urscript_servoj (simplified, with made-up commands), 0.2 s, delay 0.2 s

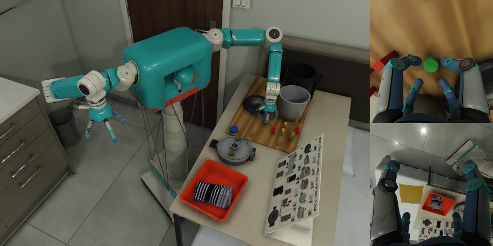R joints 54 105 -22 102 -66 115 114, 320 -494 450, 0 0 -100, 0 100 0, 126, tips 0 -73 123, 72 0 123, 0 72 123, -72 0 123. L joints 65 75 -95 106 -99 56 -90, 394 387 50, 0 0 -100, -74 -68 0, 48, tips 0 30 123, 31 0 123, 0 -31 123, -31 0 123. Torso joints 496. Base. Camera 1149 -697 1239, -59 40 -70, 59 81 -3
right: servoj([0.9424, 1.8258, -0.3801, 1.7828, -1.1516, 2.0126, 1.9948])
right: rq_move(0)
right: set_thumb([0.000, -0.073, 0.123])
right: set_index([0.072, 0.000, 0.123])
right: set_middle([0.000, 0.072, 0.123])
right: set_ring([-0.072, 0.000, 0.123])
left: servoj([1.1396, 1.3136, -1.6528, 1.8566, -1.7233, 0.9749, -1.5759])
left: rq_move(158)
left: set_thumb([0.000, 0.030, 0.123])
left: set_index([0.031, 0.000, 0.123])
left: set_middle([0.000, -0.031, 0.123])
left: set_ring([-0.031, 0.000, 0.123])
set_torso([0.496])
set_base([0.000, 0.000, 0.0000])

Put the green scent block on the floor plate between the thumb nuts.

right: servoj([0.9296, 1.8287, -0.3717, 1.7861, -1.1505, 2.0077, 1.9945])
left: servoj([1.1234, 1.2717, -1.6918, 1.8130, -1.7472, 0.9248, -1.5665])
left: rq_move(159)
set_torso([0.497])
set_base([0.000, 0.000, 0.0004])
